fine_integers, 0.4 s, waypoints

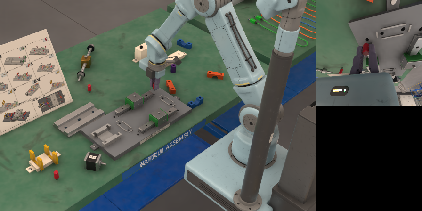R 508 34 64, 0 1 -100, -100 1 0, 13. Base. Camera -554 1141 1217, 53 -56 -63, -70 -71 4
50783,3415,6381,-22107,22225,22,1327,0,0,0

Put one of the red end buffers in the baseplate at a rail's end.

50723,3788,5468,-22071,22221,26,0,1,-17,0
